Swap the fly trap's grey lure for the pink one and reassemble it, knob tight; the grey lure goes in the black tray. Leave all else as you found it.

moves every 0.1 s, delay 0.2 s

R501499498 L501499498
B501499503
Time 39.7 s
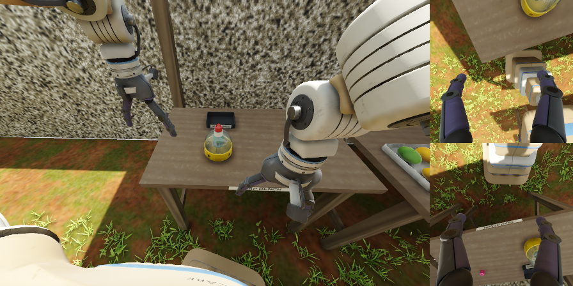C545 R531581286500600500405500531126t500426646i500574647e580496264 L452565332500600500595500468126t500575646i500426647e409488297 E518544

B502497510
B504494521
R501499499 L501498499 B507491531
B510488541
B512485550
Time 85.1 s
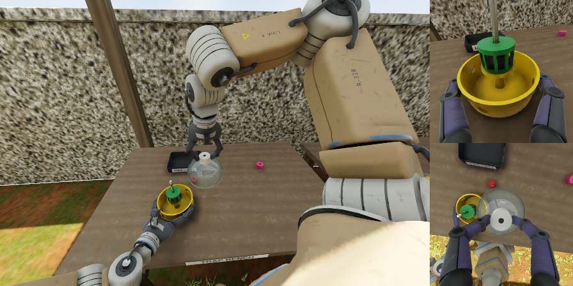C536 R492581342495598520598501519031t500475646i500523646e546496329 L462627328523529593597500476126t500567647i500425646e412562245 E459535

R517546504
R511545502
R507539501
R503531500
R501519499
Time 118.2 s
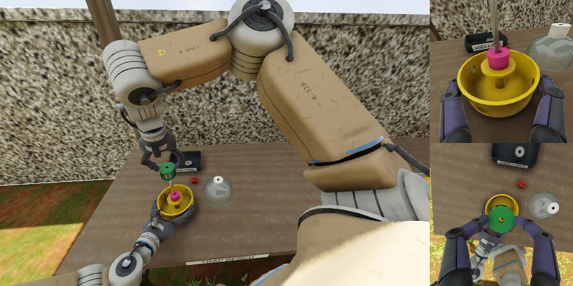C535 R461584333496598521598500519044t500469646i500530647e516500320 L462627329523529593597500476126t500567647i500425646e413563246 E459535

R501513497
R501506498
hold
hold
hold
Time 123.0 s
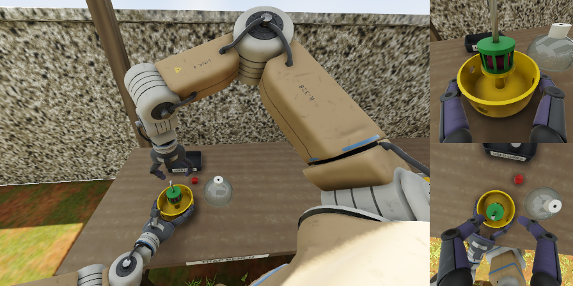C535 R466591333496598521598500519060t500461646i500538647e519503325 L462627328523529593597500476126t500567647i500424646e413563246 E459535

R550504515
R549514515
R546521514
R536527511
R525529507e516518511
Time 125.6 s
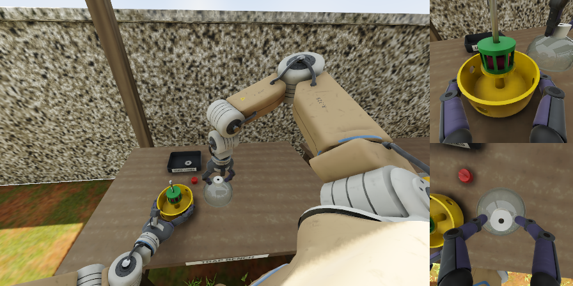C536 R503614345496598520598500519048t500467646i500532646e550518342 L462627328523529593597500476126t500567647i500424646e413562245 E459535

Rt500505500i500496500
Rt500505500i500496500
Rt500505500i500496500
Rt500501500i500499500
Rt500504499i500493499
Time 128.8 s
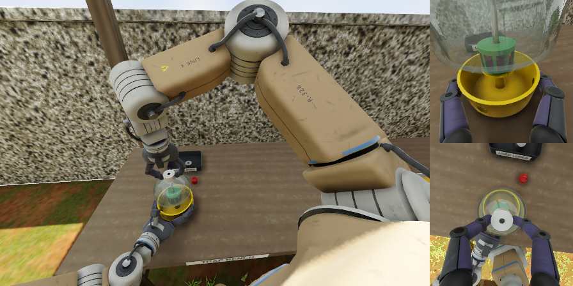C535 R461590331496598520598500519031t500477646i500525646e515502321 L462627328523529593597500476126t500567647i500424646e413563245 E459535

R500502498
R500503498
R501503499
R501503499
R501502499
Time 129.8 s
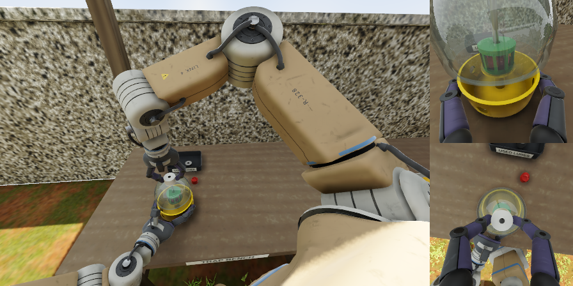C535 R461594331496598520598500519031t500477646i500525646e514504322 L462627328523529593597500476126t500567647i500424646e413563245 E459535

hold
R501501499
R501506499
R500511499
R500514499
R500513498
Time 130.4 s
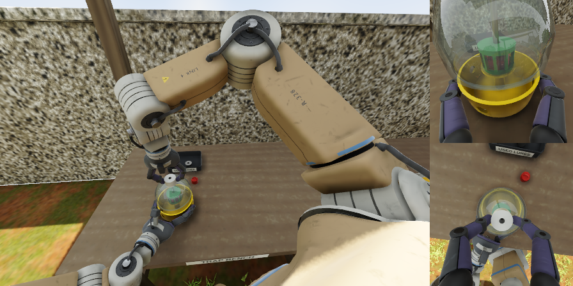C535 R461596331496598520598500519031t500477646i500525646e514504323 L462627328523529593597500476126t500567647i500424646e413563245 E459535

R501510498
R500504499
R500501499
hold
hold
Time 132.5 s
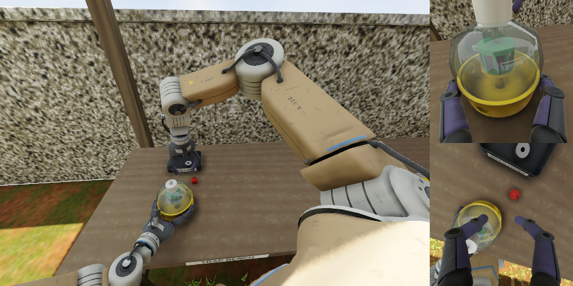C536 R471604352497600505589500546047t500468646i500532646e523513334 L462627328523529593597500476126t500567647i500424646e413563245 E459535

R508528517498492499500e492527505
R505522508499495499500e493522503
R502513502
R500505499
hold
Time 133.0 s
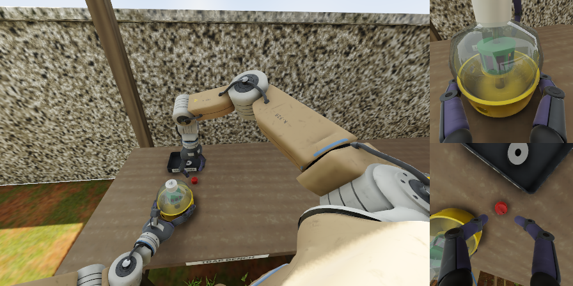C536 R476619362500600499581500558047t500468646i500532646e522528338 L462627328523529593597500476126t500567647i500424646e413562245 E459535

hold
hold
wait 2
R500503498t500502500i500497500
R500510498t500506499i500491499
R500518498t500503500i500496500
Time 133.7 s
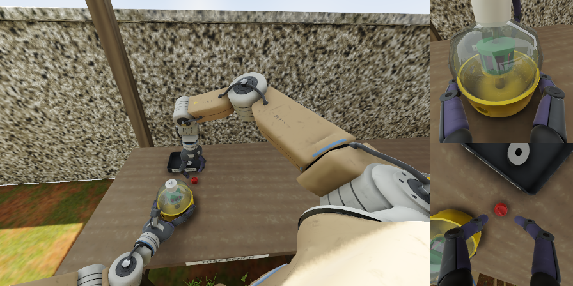C536 R476621363500600500581500558047t500468646i500532646e521529339 L462627328523529593597500476126t500567647i500424646e413563245 E459535

R501523498t500500501i500501500e495522501
R500519498t500498500e496522501
R501512498e497514501
R501504499
hold
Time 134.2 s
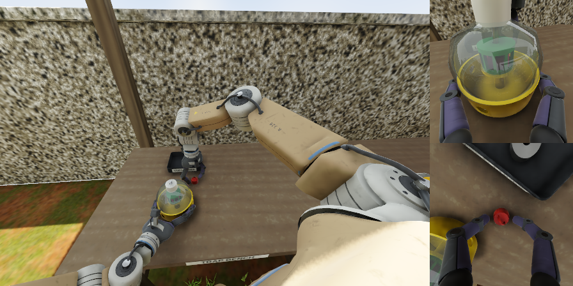C536 R476630362500600500581500558042t500470646i500529646e520536339 L462627328523529593597500476126t500567647i500424646e413562245 E459535

R500499498
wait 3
Rt500504500i500495500
hold
Rt500504500
Rt500504500i500496500
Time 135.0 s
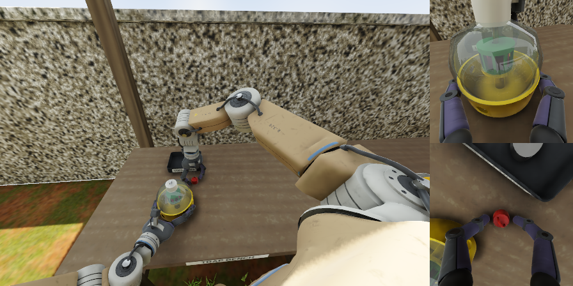C536 R476632363500600500581500558040t500471646i500528646e520538340 L462627328523529593597500476126t500567647i500424646e413563245 E459535

Rt500504500i500496500
Rt500504500i500496500
Rt500504500i500496500
Rt500499500i500499500
Rt500505498i500491497
Rt500511496i500482493
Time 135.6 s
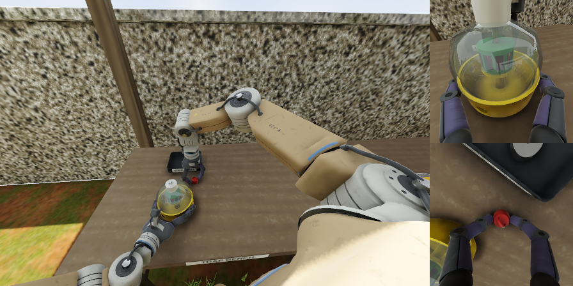C536 R476632363500600500581500558028t500477646i500523647e520538340 L462627328523529593597500476126t500567647i500424646e413563245 E459535

Rt500516494i500477491
hold
R501495498t500516495
R501490498
R500482498500499500500t500515495
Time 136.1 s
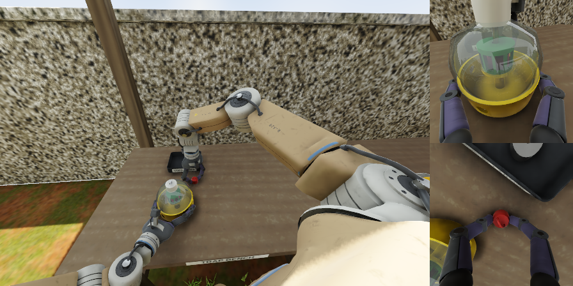C536 R476632363500600500581500558025t500478645i500520645e520538340 L462627328523529593597500476126t500567647i500424646e413563245 E459535

R499472496500498500500
R497461492500494500500
R496455487500489499500
R493453481500483499500
R490455475500477500500
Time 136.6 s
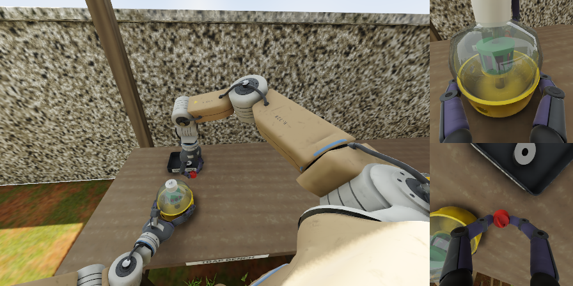C536 R475618361499600500577500564025t500479645i500520646e522530339 L462627328523529593597500476126t500567647i500424646e413563245 E459535

R488459471500473500500
R487463468500470499500
R485467466499467499500e488471478
R486473465499466499500e488473477
R487479467500468500500
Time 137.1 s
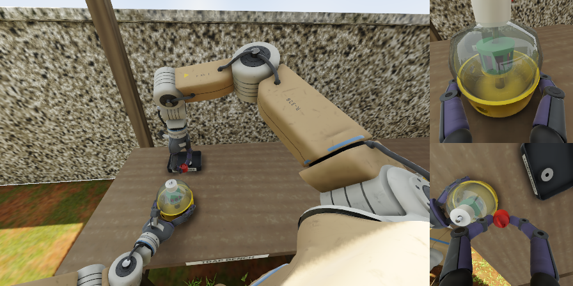C536 R468596347500600501539500592025t500479645i500520646e521514333 L462627328523529593597500476126t500567647i500424646e413563245 E459535

R486486468500469500500
R489494473499475500500
R494502483499485500500
R497505492500493500500
R499504497
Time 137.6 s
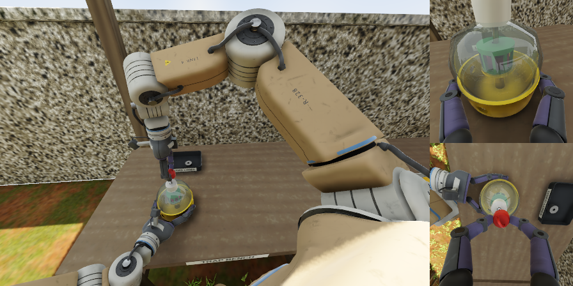C535 R462589332500600500487500599025t500479645i500520646e516504324 L462627328523529593597500476126t500567647i500424646e413563246 E459535

hold
R501500499
hold
hold
hold
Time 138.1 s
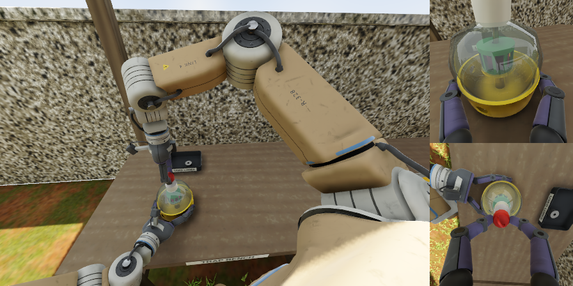C535 R461591331500600500483500599025t500479645i500520646e515505324 L462627328523529593597500476126t500567647i500424646e413563245 E459535

hold
R501501499
R501503499
R501503499
R500503499
R500503499
R501504498
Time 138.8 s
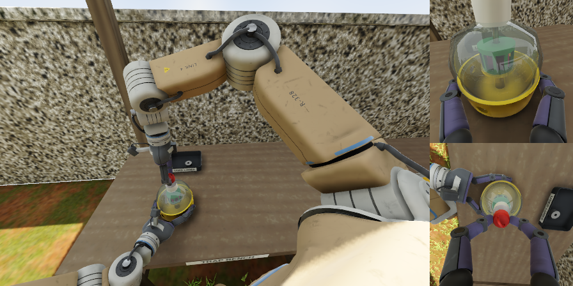C536 R461592331500600500483500599025t500479645i500520646e515505324 L462627328523529593597500476126t500567647i500424646e413563245 E459535

R501504498
R500503499
R500503499
hold
R501500498
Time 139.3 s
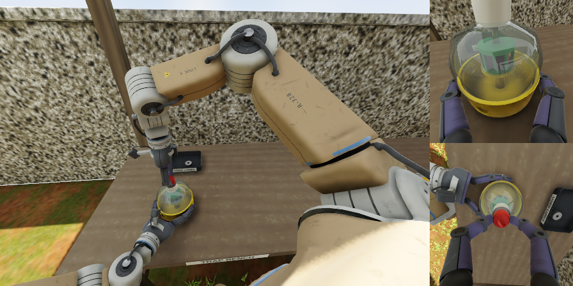C536 R461595331500600500483500599025t500479645i500520646e514507325 L462627328523529593597500476126t500567647i500424646e413563245 E459535

hold
hold
R500499499500508500500
R500499499500519500500
R501500499500534500500
R501500499500547500500
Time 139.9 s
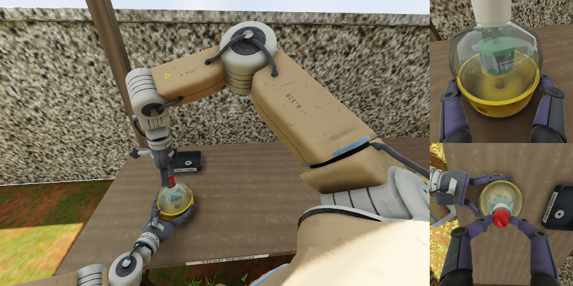C535 R461596331500600500492500600025t500479645i500520646e514507325 L462627328523529593597500476126t500567647i500424646e413563245 E459535

R501499499500554500500
R501500499500556500500e498505502
R501500498500557500500e498502500
R501499498500557500500e498502500
R501499499500558500500e498501499
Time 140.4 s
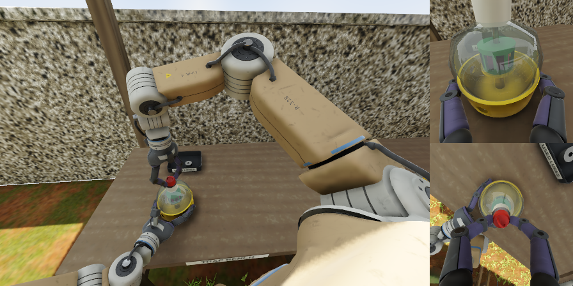C535 R461596331500600500572500569025t500479645i500520646e514511328 L462627328523529593597500476126t500567647i500424646e413563245 E459535

R501500498500557500500
R501500498500558500500e497501499
R501499498500557500500
R501499498500557499500e497502499
R501500498500557500500e497500498
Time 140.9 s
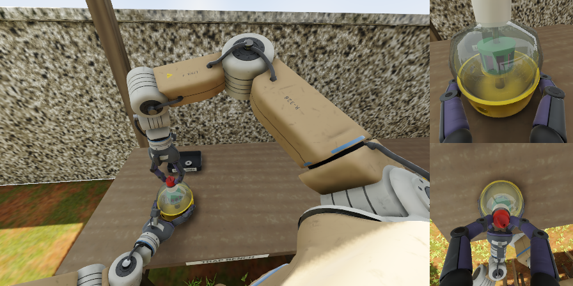C536 R461596331500600500596500471025t500479645i500520646e515511328 L462627328523529593597500476126t500567647i500424646e413563245 E459535

R500500498500558500500e497500498
R501499498500558500500e497501499
R501499498500558500500e497503500
R500500498500557500500e497502499
R500500498500557500500e497502499
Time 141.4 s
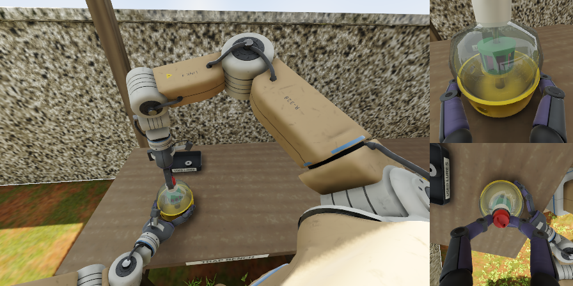C535 R462596331500600500521500402025t500479645i500520646e515511328 L462627328523529593597500476126t500567647i500425646e413563245 E459535

R500499498500558500500e497502499
R500500498499557500500e497501499
R500500498500557500500
R500499499500557500500e497502499
R500500499500557500500e498501499
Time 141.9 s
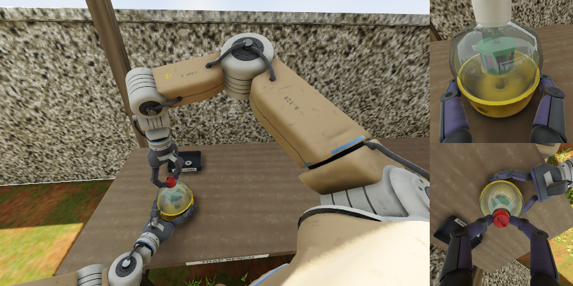C535 R461596331500600500425500433025t500479645i500520646e514511328 L462627328523529593597500476126t500567647i500425646e413563245 E459535

R500500498500558500500e498501499
R500499499500558500500e498501499
R500499499500556500500e498503500
R500500499500552500500
R501500499500541501500
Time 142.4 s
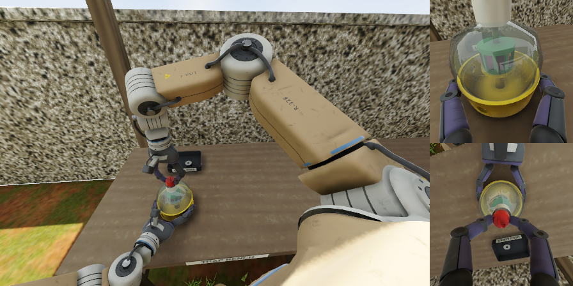C535 R461596331500600500405500531025t500479645i500520646e514511328 L462627328523529593597500476126t500567647i500424646e413563245 E459535

R501499499500527500500
R501499499500514500500e497501499
R500500498
hold
hold
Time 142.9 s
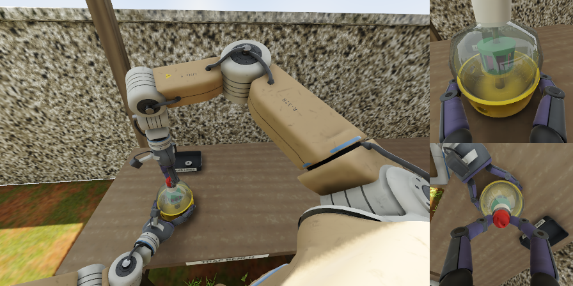C535 R461596331500600500435500576025t500479645i500520646e514513329 L462627328523529593597500476126t500567647i500425646e413563245 E459535

R500499499
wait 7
Ri500480493
R501499498500499500500t500507497i500490497
R501499498500497500500t500499500i500500501
R500500498500490500500t500497500i500502500
R500500498500481500500t500496500i500504500
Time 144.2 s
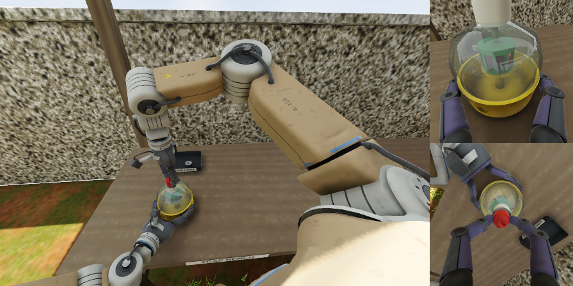C535 R461596331500600500434500575025t500479645i500521646e514513329 L462627328523529593597500476126t500567647i500424646e413563245 E459535

R501499499500466500500t500496500i500504499
R501498499501453500500
R501498499501447500500i500502500e498490492
R500498498500443500500t500499501i500502501
R500498498500442500500i500502501
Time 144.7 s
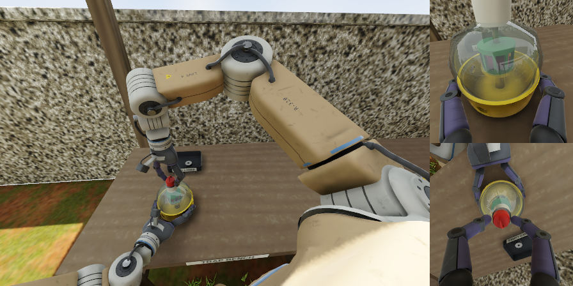C536 R461596331500600500411500545034t500474645i500525646e514511328 L462627328523529593597500476126t500567647i500424646e413563245 E459535

R500498498500443500500t500499500
R501499499500443500500t500499500
R501498499500443500500
R501498499500443500500e498500499
R500498499500444500500
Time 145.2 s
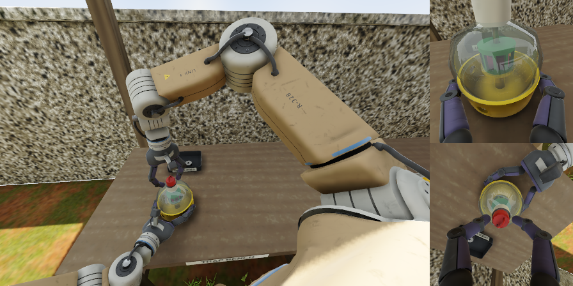C536 R461596331500600500416500445038t500472646i500527647e514506324 L462627328523529593597500476126t500567647i500424646e413562245 E459535

R500499499500443500500e498501499
R501498498500443500500e498503501
R501498498500443500500
R501499499501443500500e498501499
R500499499501442500500e498503500
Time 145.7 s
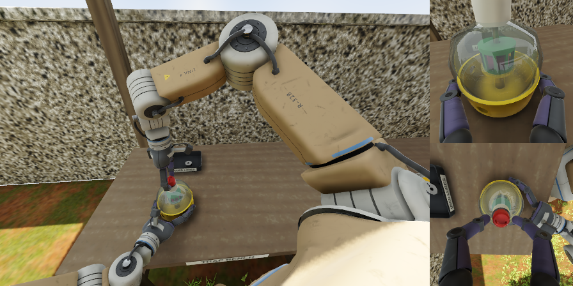C535 R461596331500600500518500402039t500472646i500527647e514506324 L462627328523529593597500476126t500567647i500424646e413563245 E459535

R500499498500442500500
R501498499500444500500e498500499
R501498499500442500500e499503502
R500499498500443500500
R500498498500443500500e498501499
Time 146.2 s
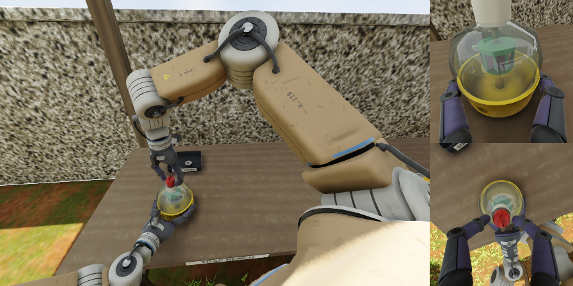C535 R461596331500600500594500467039t500472646i500527647e514505323 L462627328523529593597500476126t500567647i500424646e413563245 E459535

R500498498500443500500e499503501
R501499499500442500500e499503501
R501498499500442500500e498502500
R501498499500442500500e498502500
R500499499500443500500
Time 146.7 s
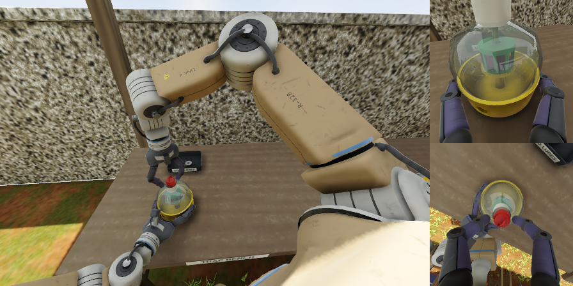C535 R461596331500600500575500566039t500472646i500527647e514505323 L462627328523529593597500476126t500567647i500424646e413563245 E459535

R500499499500448500500
R500498498500459500500
R501498498500473500500
R501498499500487500500
hold
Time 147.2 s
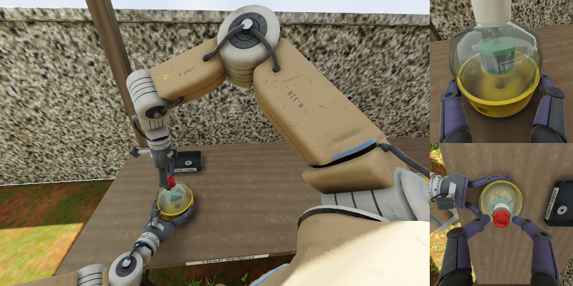C535 R461596331500600500489500599039t500472646i500527647e514503321 L462627328523529593597500476126t500567647i500424646e413563245 E459535

hold
hold
R500499499500501501500t500505500i500495500
R500499499500502501500
R501499499500503500500t500505500i500495500
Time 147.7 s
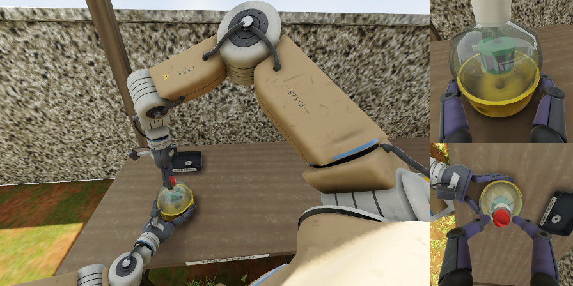C535 R461595331500600500478500598039t500472646i500527647e514502321 L462627328523529593597500476126t500567647i500424646e413563245 E459535

Rt500505500i500495500
R500499498500502500500t500501500i500495500
R500498498500504500500t500501500i500499500
R501498499500510500500t500507498i500490497
R501499499500519500500t500514495i500482493
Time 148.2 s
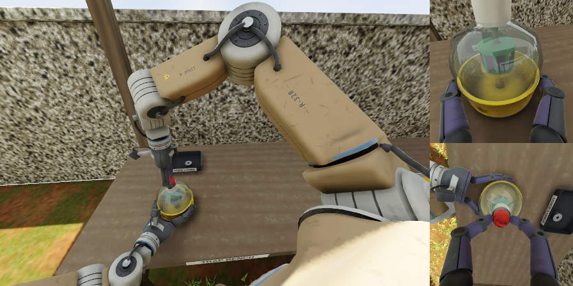C535 R461596331500600500483500598028t500477646i500522647e514503321 L462627328523529593597500476126t500567647i500424646e413563245 E459535

R500499498500533500500t500517493i500476489
R500498498500547500500i500477490
R500498499500554500500t500517494i500476490
R501498499500555500500
R501498498500557500500
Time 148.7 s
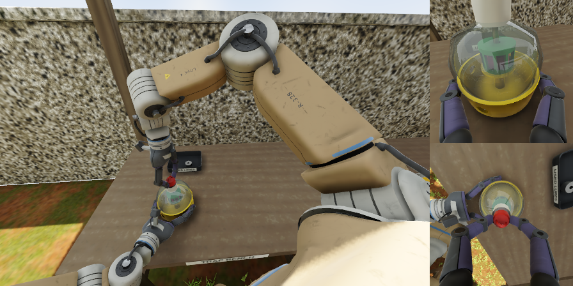C536 R461596331500600500539500592025t500479646i500520646e514505324 L462627328523529593597500476126t500567647i500424646e413562245 E459535

R500498498500557500500
R500498498500557499500
R500498498500557499500e496505500
R500498498500557500500e497501499
R501498498501557500500e498501499
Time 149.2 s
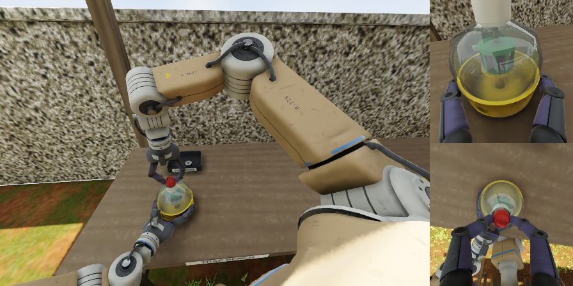C536 R461596331500600500598500522025t500479646i500520646e514511328 L462627328523529593597500476126t500567647i500424646e413563245 E459535

R501498499500557500500e497501499
R500498499500557500500e497502499
R500498499500558500500e497500498
R501498498500556500500
R501498498500556500500e497501499
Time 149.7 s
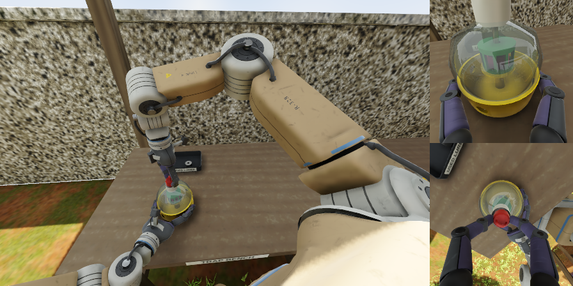C536 R461596331500600500567500426025t500479646i500521646e514511328 L462627328523529593597500476126t500567647i500424646e413562245 E459535

R500499499500558500500e497499498
R500498498500558500500e497500498
R500498498500556500500e497501498
R500498499500556500500e497502499
R500498499500557500500e498502500
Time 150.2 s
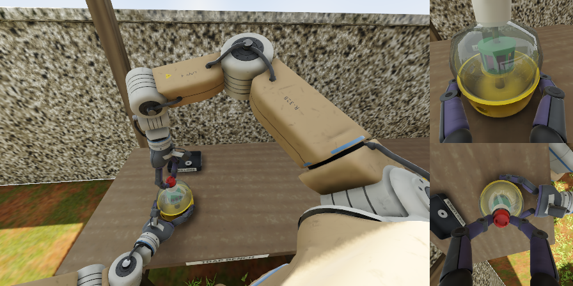C535 R461596331500600500459500409025t500479646i500520646e514511328 L462627328523529593597500476126t500567647i500424646e413563245 E459535

R501498499500557500500e498500499
R501498498500557500500e498501499
R500498498500558500500e498501499
R500498499500558500500e498502500
R500498499500555500500e498502500
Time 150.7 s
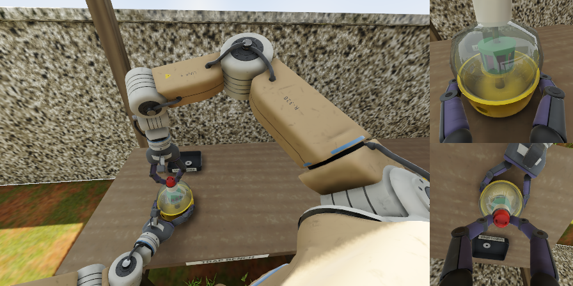C536 R461596331500600500400500491025t500479646i500520646e514511328 L462627328523529593597500476126t500567647i500424646e413563245 E459535

R501498498500553500500
R501498498500539500500e499504501
R501498499500526500500
R500498499501513500500
hold
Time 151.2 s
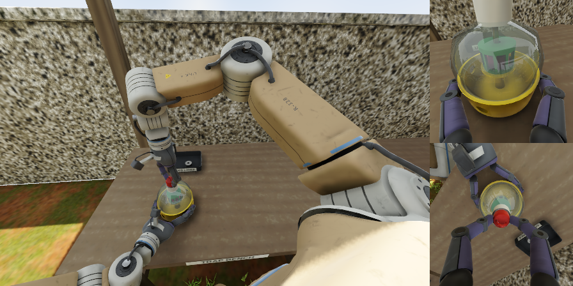C536 R461596331500600500429500571025t500479646i500520646e514512328 L462627328523529593597500476126t500567647i500424646e413562245 E459535

hold
hold
Rt500508497i500487496
R501498498500497500500t500500501i500499500
R501498498500490500500t500498500i500502500
R501498499500481500500t500496500i500504500
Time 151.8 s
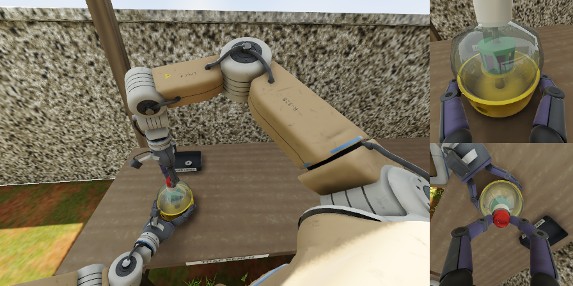C536 R461596331500600500434500575025t500478646i500521646e514512328 L462627328523529593597500476126t500567647i500424646e413562245 E459535

R500499499500466500500t500494499i500506499
R501499498500453500500t500494500i500506500
R501499498500446500500t500497500i500504500e499490493
R501498499500444500500
R500498499500442500500
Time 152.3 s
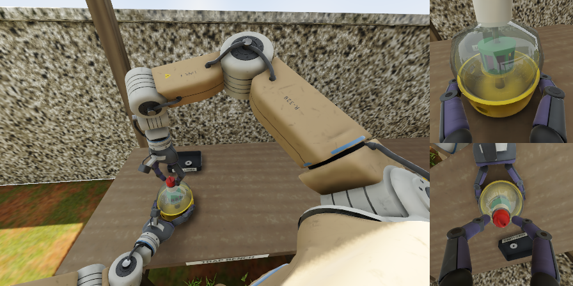C536 R461596331500600500404500527039t500471646i500527646e514511327 L462627328523529593597500476126t500567647i500424646e413563245 E459535

R500499498500443500500
R500499498500443500500
R501499499500442500500e498498497
R501498499500442500500
R501498499500442500500e498503501
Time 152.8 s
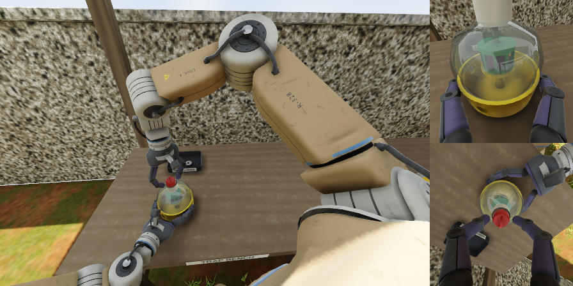C535 R461596331500600500429500430040t500471646i500528646e514506324 L462627328523529593597500476126t500567647i500424646e413563245 E459535

R500499498500443500500
R500499498500443500500e498503500
R501498499500442500500e498503501
R501499499500443500500
R500499499500443500500e498501499
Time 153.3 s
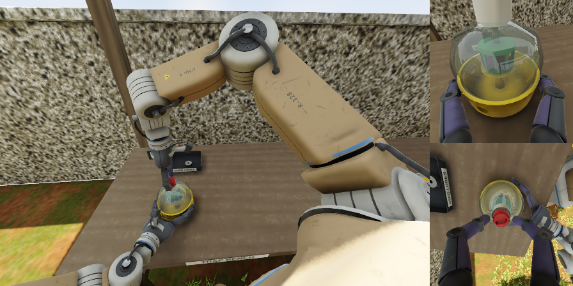C535 R461596331500600500527500404040t500471646i500528646e514505323 L462627328523529593597500476126t500567647i500424646e413562245 E459535

R500498498500442500500e498504501
R500499498500442500500
R501499499501442501500e498500499
R501498499501442501500e499502501
R501498499500442500500e498503501
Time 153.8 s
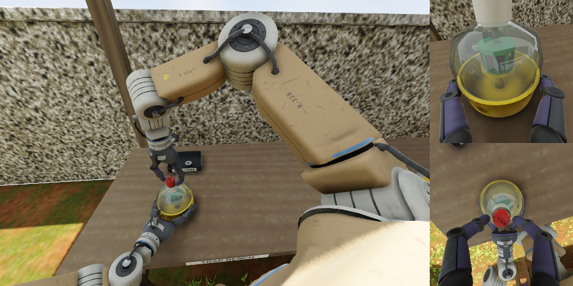C536 R461596331500600500597500477040t500471646i500528646e514505323 L462627328523529593597500476126t500567647i500424646e413563245 E459535

R500499499500443500500e497502499
R500499498500442500500e497502500
R501498498500443500500e498502500
R501498499500443500500e498501499
R501499499500443500500
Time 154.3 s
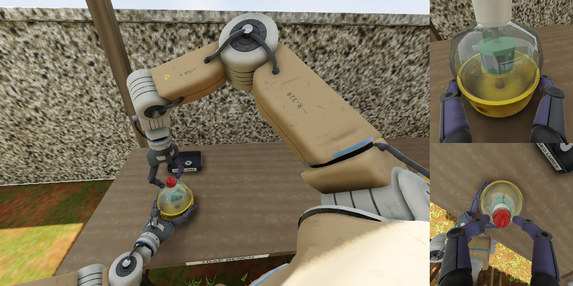C536 R461596331500600500568500574040t500471646i500528646e514505324 L462627328523529593597500476126t500567647i500424646e413563245 E459535

R500499499500448500500
R500499498500460500500
R500498498500473500500
R501498499500487500500
R501499499500496500500
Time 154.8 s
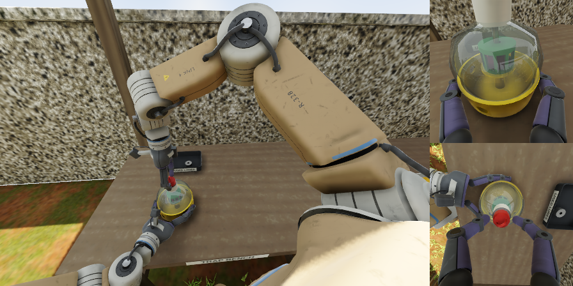C535 R461596331500600500485500599040t500471646i500528646e514503321 L462627328523529593597500476126t500567647i500424646e413563245 E459535

hold
hold
Rt500505500i500496500
R501498499501502500500
R501498499501503500500t500505500i500496500
R500499498500503500500t500505500i500496500
